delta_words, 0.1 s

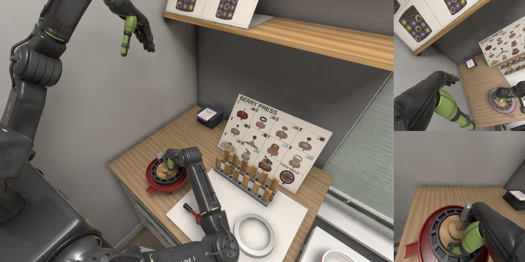R -151 711 515, -39 92 -10, -25 0 97, 44, tips 15 5 124, 15 86 125, 7 43 69, -10 42 59, -22 40 54. L -187 231 615, -10 97 -20, -49 -22 -84, 96, tips 15 12 123, 21 -106 124, 4 -106 125, -13 -107 122, -28 -104 102. Base. Camera 1651, -2 69 72, 100 2 0

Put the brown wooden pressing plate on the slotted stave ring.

R up 7 open 4t500497500i500500500m500500505r500499504l500500502 L right 0 tipaway 0 B500500500
